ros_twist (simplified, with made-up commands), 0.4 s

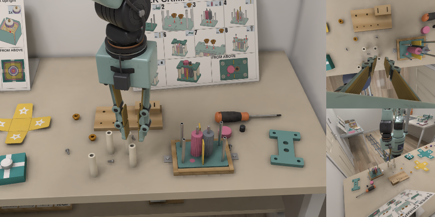R 506 -472 128, 1 -2 -100, -25 -97 1, 31. Base. Camera -322 -510 869, 77 -3 -63, -5 -100 0

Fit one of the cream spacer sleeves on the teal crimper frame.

twist: {linear: {x: -0.002, y: 0.012, z: -0.007}, angular: {x: 0.00, y: 0.00, z: -0.01}}
gripper: {position: 0.031}
cmd_vel: {linear: {x: 0.000, y: 0.000}, angular: {z: 0.000}}
